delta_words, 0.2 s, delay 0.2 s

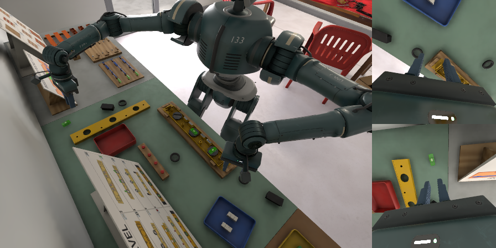R -459 612 595, -10 99 -13, -74 1 68, 19. L 191 618 305, 0 100 0, -93 0 36, 49. Base. Camera 707, 4 77 63, 100 -5 0

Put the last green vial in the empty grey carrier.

R left 31 down 42 near 33 tipnear 3 tipleft 3 open 4 L right 56 down 32 away 5 ccw 27 B500500500
